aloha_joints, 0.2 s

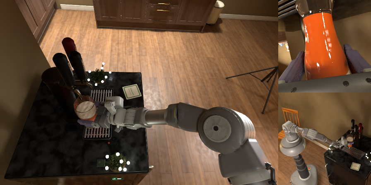R joints 41 81 36 76 -80 -31 15, 747 -88 131, 84 44 -31, -46 89 0, 82. Torso joints 305. Camera 399 29 763, 33 -47 -82, -74 -67 8
[0.716, 1.421, 0.621, 1.322, -1.402, -0.545, 0.257, 0.88, 0.305]

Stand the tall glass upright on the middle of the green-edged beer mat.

[0.766, 1.408, 0.628, 1.382, -1.321, -0.557, 0.163, 0.72, 0.306]
